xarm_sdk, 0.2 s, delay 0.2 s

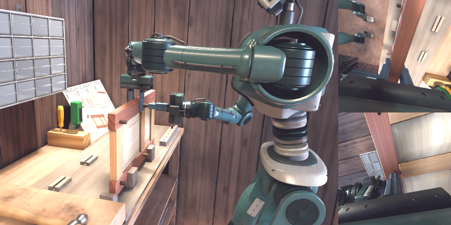R 453 -124 1035, 100 -1 0, 0 0 -100, 0. L 499 -73 1036, 0 0 -100, 100 -1 0, 24. Base. Camera 191 906 1279, 18 -95 -24, -98 -20 5
right.set_servo_cartesian([452.6, -124.4, 1035.3, -89.9, -0.2, -90.7])
right.set_gripper_position(0)
left.set_servo_cartesian([498.7, -72.7, 1035.5, 180.0, 0.2, 89.4])
left.set_gripper_position(185)
base.move(0.0, 0.0, 0.0)

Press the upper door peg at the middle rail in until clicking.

right.set_servo_cartesian([464.6, -124.4, 1035.3, -90.0, -0.3, -90.7])
right.set_gripper_position(2)
left.set_servo_cartesian([495.7, -73.5, 1034.3, 179.8, 0.1, 89.2])
left.set_gripper_position(2)
base.move(-0.1, 0.0, 0.0)
